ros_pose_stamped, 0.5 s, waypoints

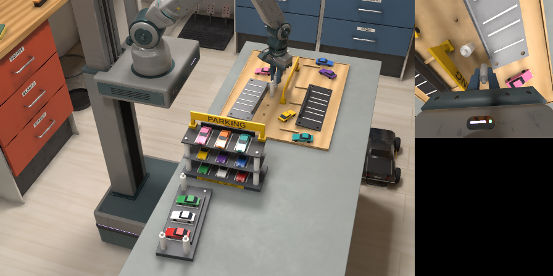R 494 191 869, 0 -1 -100, -91 41 -1, 17. Base. Camera 801 -1412 2041, -26 69 -67, 95 32 -4
pose: {position: {x: 0.4939, y: 0.1913, z: 0.8694}, orientation: {x: 0.542, y: -0.840, z: 0.005, w: 0.001}}
gripper: {position: 0.0169}
base: {forward: 0.0000, left: 0.0000, turn_left: 0.000}

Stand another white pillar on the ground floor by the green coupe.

pose: {position: {x: 0.4917, y: 0.1683, z: 0.9478}, orientation: {x: 0.547, y: -0.837, z: 0.001, w: 0.001}}
gripper: {position: 0.0000}
